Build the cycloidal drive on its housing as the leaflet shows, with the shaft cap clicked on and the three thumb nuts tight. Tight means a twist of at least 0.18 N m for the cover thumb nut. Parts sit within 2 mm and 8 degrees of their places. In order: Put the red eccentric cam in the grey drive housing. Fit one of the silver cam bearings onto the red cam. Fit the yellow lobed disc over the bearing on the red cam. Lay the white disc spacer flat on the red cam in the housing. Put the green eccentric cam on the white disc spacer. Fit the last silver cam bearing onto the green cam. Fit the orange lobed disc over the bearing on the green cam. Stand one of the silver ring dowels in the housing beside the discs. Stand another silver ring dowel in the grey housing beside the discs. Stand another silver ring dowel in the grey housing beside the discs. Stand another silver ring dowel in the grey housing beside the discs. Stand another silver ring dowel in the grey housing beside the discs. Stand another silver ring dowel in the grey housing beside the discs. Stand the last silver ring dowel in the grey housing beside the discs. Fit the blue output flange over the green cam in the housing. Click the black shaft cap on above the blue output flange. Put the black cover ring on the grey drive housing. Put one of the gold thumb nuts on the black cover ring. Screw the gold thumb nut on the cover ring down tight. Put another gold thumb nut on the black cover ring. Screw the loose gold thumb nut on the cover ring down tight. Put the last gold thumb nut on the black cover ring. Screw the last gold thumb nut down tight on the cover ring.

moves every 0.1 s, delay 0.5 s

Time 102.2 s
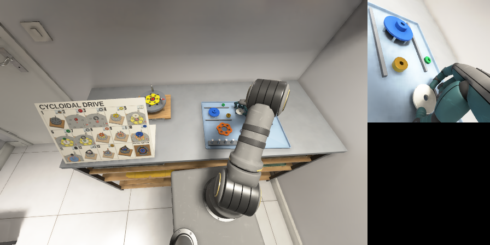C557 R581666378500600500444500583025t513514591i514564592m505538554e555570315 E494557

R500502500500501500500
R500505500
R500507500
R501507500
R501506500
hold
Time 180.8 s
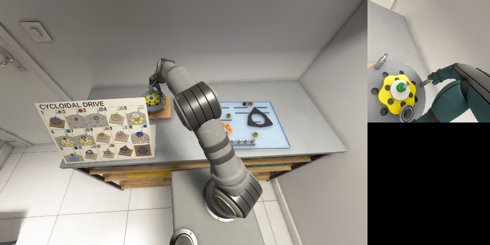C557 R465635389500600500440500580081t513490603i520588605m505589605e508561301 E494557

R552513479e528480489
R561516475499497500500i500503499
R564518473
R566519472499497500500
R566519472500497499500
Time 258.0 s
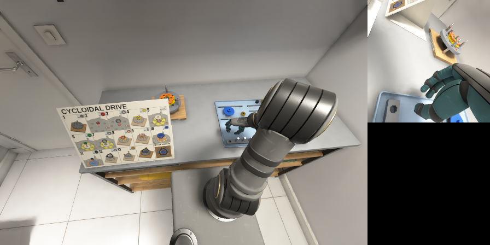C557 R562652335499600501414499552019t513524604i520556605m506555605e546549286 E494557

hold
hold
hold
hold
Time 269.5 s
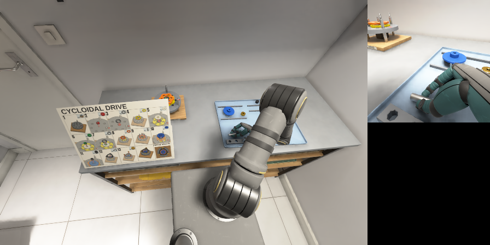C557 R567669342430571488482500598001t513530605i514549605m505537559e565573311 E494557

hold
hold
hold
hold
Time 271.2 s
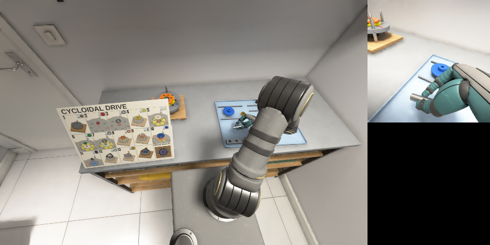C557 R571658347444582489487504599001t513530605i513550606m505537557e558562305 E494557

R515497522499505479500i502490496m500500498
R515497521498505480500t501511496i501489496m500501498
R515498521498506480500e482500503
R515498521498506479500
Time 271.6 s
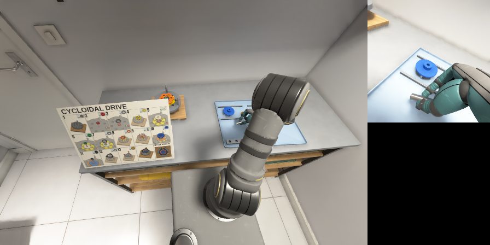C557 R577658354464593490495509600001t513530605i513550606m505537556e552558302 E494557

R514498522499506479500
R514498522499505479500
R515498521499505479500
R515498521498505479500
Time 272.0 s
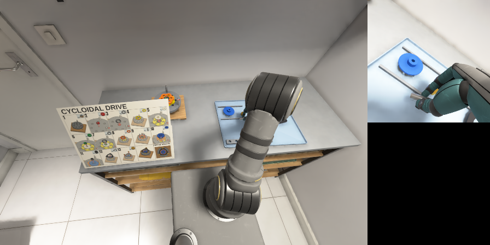C557 R583657361485598490503511599000t514530605i513549606m506538554e547557302 E494557

R515498522498505479500
R515499522498506479500
R515499522499506479500
R515499522499505479500
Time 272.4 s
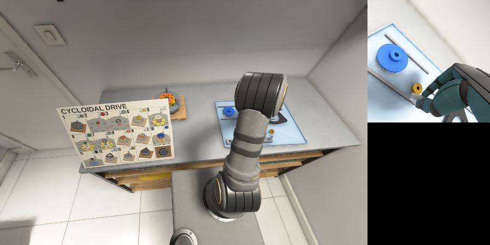C557 R588656367507599488512511599000t514531605i513549606m506538553e542557304 E494557

R515498522499505479500
R515499522499505479500t499505498i501495498m500500499
R500500500500500501500t498497501i500502501m500499509
Rt498500501i500499501
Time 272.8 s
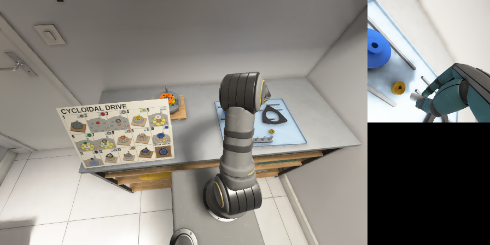C557 R594656374529595485520510598000t514531604i513549606m506538553e535561309 E494557

Ri500499501
Rt499502501i500497500
Rt499500500i500498500
Rt500505498i501494498m500500499
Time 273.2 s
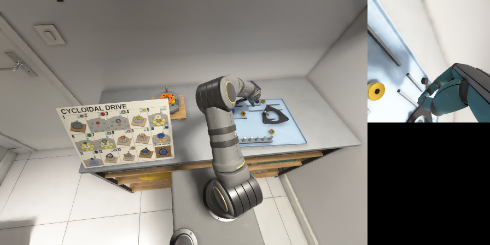C557 R599656381548586481527506596000t514535603i514544604m506538553e523572317 E494557

Rt501510496i502489496m500500497
Ri502490496
Rt500503500i501500500m500499503
Rt500486503i500515503m499502520
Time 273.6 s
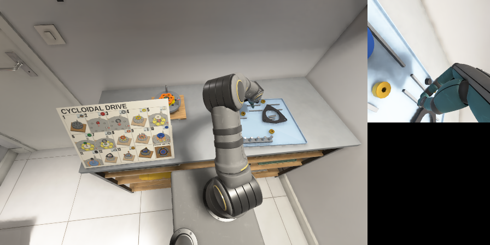C557 R597656378541590483525508597000t513534605i514545606m506537562e527568315 E494557

Rt499467502i502536502m498521539
Rt501464501i503538500m499548540
Rt501468497i504527498m501546525
Rt501480496i504513497
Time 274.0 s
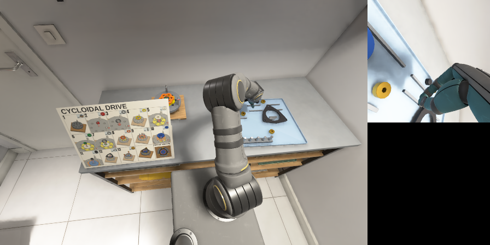C557 R597656378540590483525508597000t513535604i514543605m506537560e527568314 E494557

Ri503509497m501516499
hold
Ri501504499m500505500
Ri500501500
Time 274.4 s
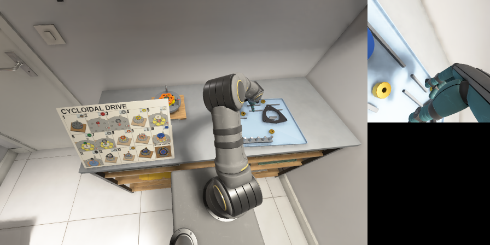C557 R597656378540590483525508597054t513505607i516577607m504565604e527568314 E494557

hold
hold
R499497497500498500500t500510501i500492501m500494500
R498496493500495501500t500516501i500487501m500489500
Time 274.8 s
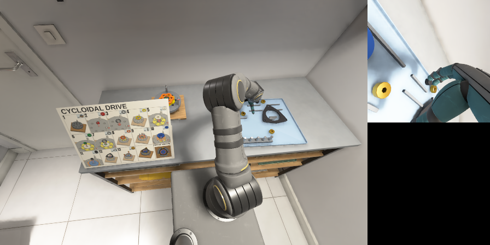C557 R597656378540590483525508597081t513490603i520588604m505589605e527568314 E494557

R496496486500490504500t499515501i500487501m500489500
R494499480500486506500t499512500i500489500m500489500
R491499475500481508500t500513500i500489500m500488500
R489498472500478508500t500513500i500490500m500488500
R489496471501476508500t500512500i500489500m500488500e548478456
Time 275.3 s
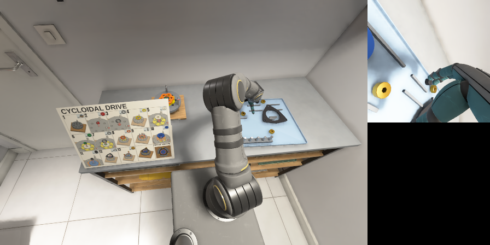C557 R597656378540590483524508597081t513492604i520587605m505589606e527568314 E494557

R489495470501475508500t500510500i500488500m500488500
R489496470501475509500t500503500i500494500m500489500
R488498470501475509500t500503500i500495500m500494500
R488500469500475510500i500497499m500499499
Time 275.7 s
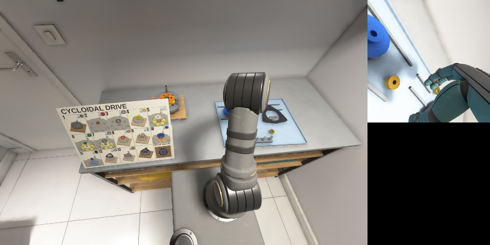C557 R595655373538592488511509599051t512509605i520571606m505574606e539559306 E494557

R488500469499475509500t501511497i499492498m500496498
R489500469497475509500t500502499i500498499m500498499
R489500469496475509500t501508498i500496499m500494499
R489500470495475509500t500496501i501503501m500500501
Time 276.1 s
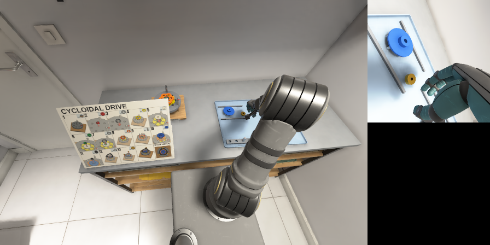C557 R591654364532595498483508598025t513521605i520558606m505559606e552552293 E494557

R489500470495475508500t500502500i500499500m501500500
R488500470494475508500t499495501i500503501m500502501
R488500470494476508500
R489500471494477508500t500497501
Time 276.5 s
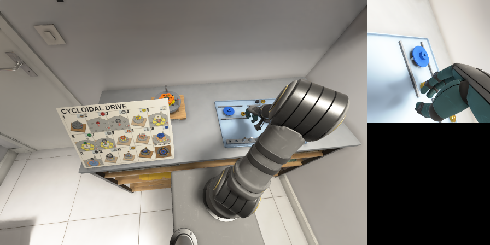C557 R587654354522597506456505590014t513527603i519552604m505555604e554551288 E494557

R491500473495479507500
R492501477495481506500
R493501482496485505500
R495500487497489504500
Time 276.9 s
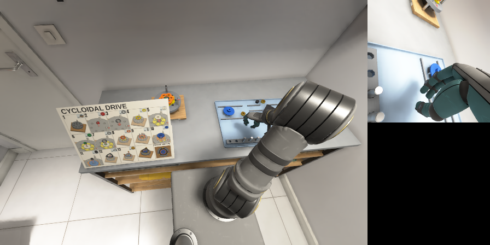C557 R583653345513599506433504574014t513527604i520553605m506554605e556551287 E494557

R496500491498492503500
hold
hold
hold
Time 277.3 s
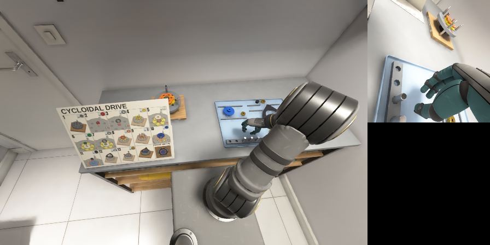C557 R580653336504600503417502555019t513524605i520555605m505555605e557552287 E494557

hold
R500504500
R500509500499501500500
R500515500
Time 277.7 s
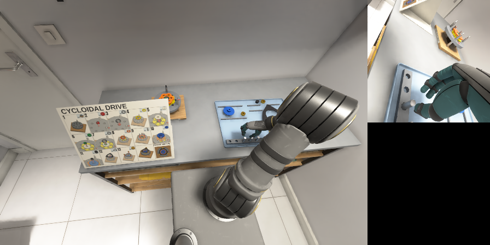C557 R578654332500600501411500546019t513524605i520555605m505555605e558552288 E494557

R500517500499502500500
R500517500
R500515500
R500511500
R500508501
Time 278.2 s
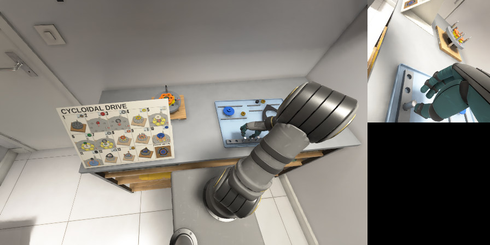C557 R578655331500600500411500546019t513524605i520555605m505555605e559553289 E494557

hold
hold
hold
hold
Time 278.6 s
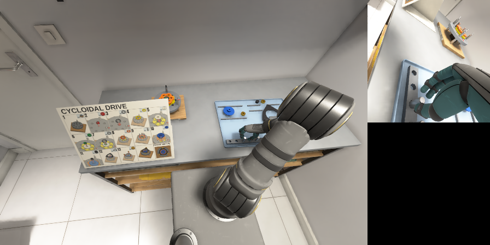C557 R578660331500600499412500547019t513524605i520555605m505555605e561555291 E494557

Rt500506500i500495500m500495500
hold
Rt500506500i500494500m500495500
Rt500505500i500494500m500495500
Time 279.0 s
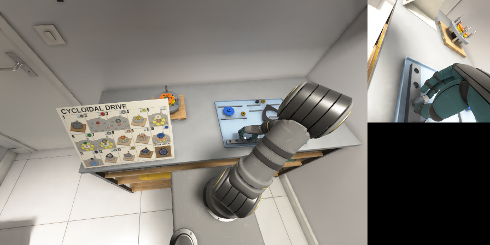C557 R578662332500600499412500547019t513524605i520555605m505555605e562556292 E494557

Rt500505500i500494500m500495500
Rt500500499i500494500m500500499
R500500500t500504499i500498499m500498499
Rt500509497i499498498m500496498
R500499500t501511497i499498498m500495498
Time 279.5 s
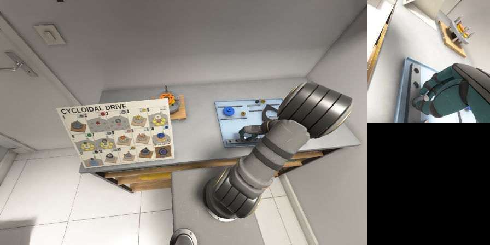C557 R578662332500600499412500547008t513529605i520550606m505550605e562556292 E494557

R500498500
R500495500i499497499
R500491500t500508497m500495498
R500487501
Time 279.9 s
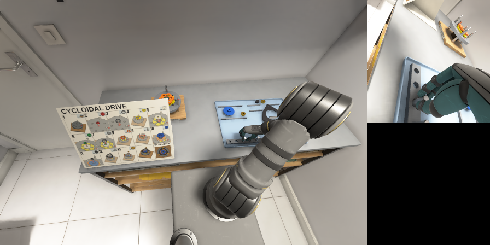C557 R578662331500600499412500547006t513529605i520546606m505549605e562556292 E494557

R500483501
R499481501
R498479501
R490480506
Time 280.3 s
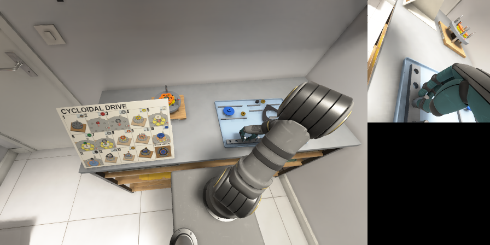C557 R578661331500600499412500547004t513531605i520546605m505549606e562555292 E494557

R477482515500502500500
R462485524500503500500
R451486532501505501500
R445487535501505501500
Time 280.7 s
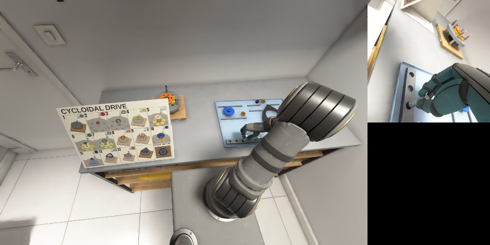C557 R578656331500600500412500547004t513531604i520547605m506549606e560553289 E494557

R442487537501506501500
R441487537501505501500t500509497m499494497
R441487537501505501500t500510497i499495499m499493497
R442487537501505501500t500511497
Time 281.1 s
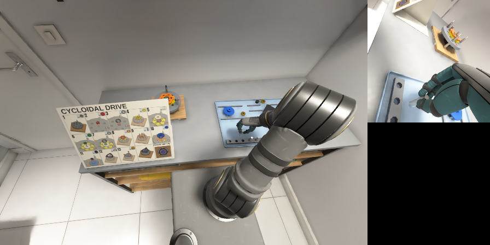C557 R570650336500600499413501549004t513531604i520546605m506549606e555551286 E494557

R442488537501506501500i499495498
R441488537502506501500t500511496
R441488538502506501500
R441487538502505501500
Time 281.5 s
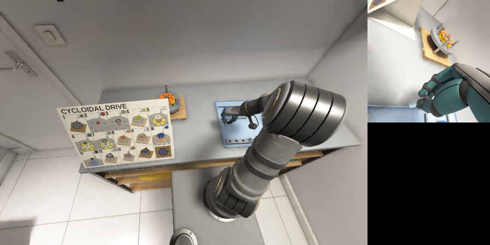C557 R552646348500600500416500554004t513531604i520546605m505549605e548549285 E494557

R442487538501505501500
R441487538501505500500
R442487537501506500500
R441487538502506500500
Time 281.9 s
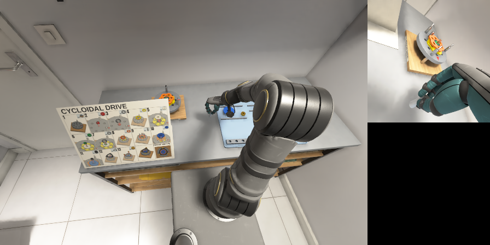C557 R533643360499600501419499559003t513532605i520546605m505549605e544548286 E494557

R442487538502506501500
R442487538502506501500
R442487538502505501500
R443488537502505500500
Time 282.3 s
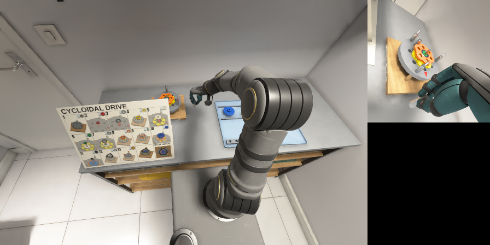C557 R514639372499600502423498564003t513532604i520546605m505549605e540550290 E494557

R446491535502505500500
R456498529502504500500
R469508521
R483516513501502500500
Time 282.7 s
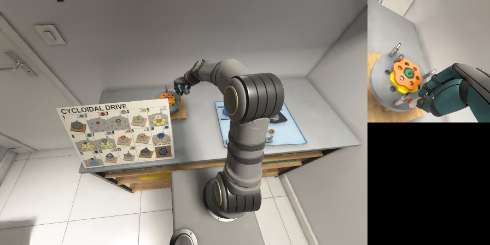C557 R495634384498600503427497569003t513532604i520546605m505549606e534553298 E494557

R493518507
R498514503t498507498i500498499m500494497
hold
hold
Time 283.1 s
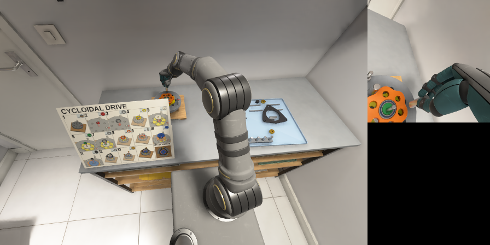C557 R478632395499600504431496572003t513532604i520545605m505549606e525560305 E494557

hold
hold
hold
hold
